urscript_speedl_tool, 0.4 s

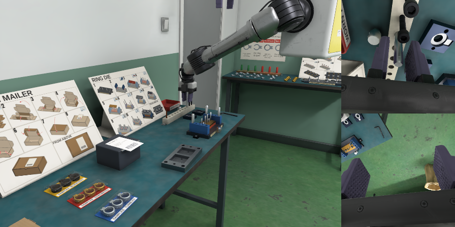R 318 -122 1689, 0 100 0, 73 0 68, 94. L 97 396 1502, 0 100 0, 86 0 -50, 26. Base. Camera 1271, 0 31 95, 100 0 0

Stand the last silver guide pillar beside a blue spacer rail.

speedl(in_tool([0.000, 0.000, 0.000, 0.00, 0.00, 0.00]), a=5) # right
rq_move(0) # right
speedl(in_tool([0.000, 0.001, 0.006, 0.00, 0.00, 0.00]), a=5) # left
rq_move(255) # left
set_base([0.000, 0.000, 0.000])
